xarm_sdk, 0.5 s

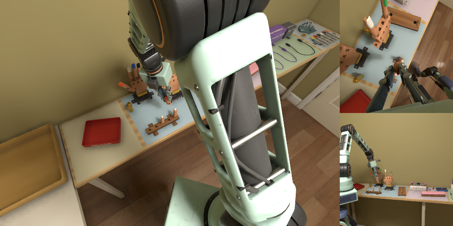R 416 288 180, 18 -16 -97, -6 -99 15, 18. Base. Camera -13 152 729, 53 15 -83, 26 -96 0
arm.set_servo_cartesian([415.9, 287.8, 179.6, 171.4, -10.8, -1.9])
arm.set_gripper_position(113)
base.move(0.0, 0.0, 0.0)

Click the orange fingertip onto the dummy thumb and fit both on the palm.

arm.set_servo_cartesian([490.0, 370.3, 187.8, 157.6, -24.2, 2.1])
arm.set_gripper_position(0)
